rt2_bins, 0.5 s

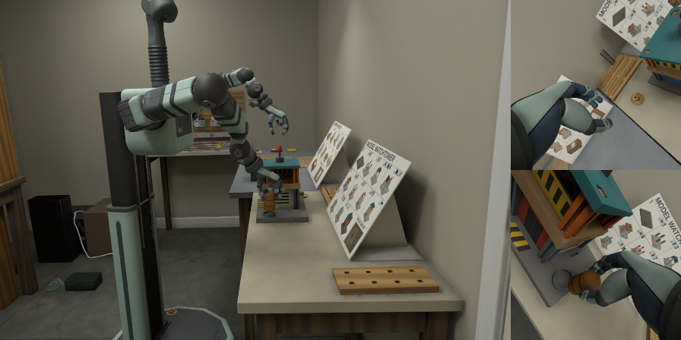R 445 -56 894, 0 1 -100, 91 42 1, 33, tips 13 15 104, 21 61 105, 5 61 105, -9 34 52. L 425 309 1070, 0 1 -100, -100 0 0, 32, tips 13 -17 105, 20 -62 106, 5 -62 105, -8 -34 55. Base. Camera 663 -1296 1267, -20 95 -22, 98 20 -4

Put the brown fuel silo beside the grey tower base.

0 124 143 123 128 128 128 197 128 128 128 128 128 128 128 128 128 128 128 128 128 128 128 128 128 127 155 128 128 128 128 128 128 128 128 128 128 128 128 128 128 128
